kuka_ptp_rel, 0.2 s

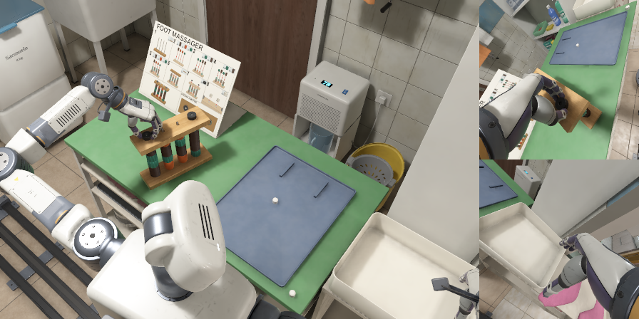R joints -32 69 75 117 85 -97 7, 354 -518 273, 0 0 -100, 100 0 0, 96, tips 15 -12 123, 21 106 124, 4 106 125, -13 107 122, -28 104 102. L joints 98 85 -86 97 117 -75 -42, 476 424 217, -1 0 -100, -59 80 1, 22, tips 15 -28 124, 24 -65 125, 6 -65 125, -10 -42 56, -22 -41 51. Torso joints 674. Base. Camera -203 -269 1186, 57 31 -76, 48 -88 0

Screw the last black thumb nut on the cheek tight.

R: PTP_REL {A1 0.10, A2 0.26, A3 0.19, A4 -0.19, A5 0.17, A6 -0.23, A7 0.06}
L: PTP_REL {A1 2.95, A2 -6.68, A3 -4.17, A4 -9.62, A5 7.26, A6 -12.70, A7 -22.61}
L: GRIP(7.2)
L: SET_ring({ring_x -0.4, ring_y -0.7, ring_z -0.9})
L: SET_little({little_x -0.4, little_y -1.1, little_z -1.1})
SET_torso({t1 -2.3})
